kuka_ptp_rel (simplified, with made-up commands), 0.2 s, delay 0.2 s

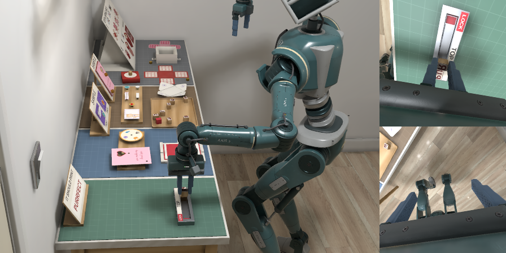R joints 122 42 -93 108 -61 100 -111, 382 -153 304, 0 0 -100, 0 -100 0, 110. L joints 120 120 -109 82 74 -96 90, 165 700 64, 0 0 -100, 81 58 0, 21. Torso joints 349. Base. Camera -454 1845 1069, 41 -76 -51, -87 -49 4

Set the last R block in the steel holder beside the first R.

L: PTP_REL {A1 0.08, A2 0.12, A3 -1.27, A4 -0.27, A5 0.09, A6 1.25, A7 -0.03}
L: GRIP(12.9)
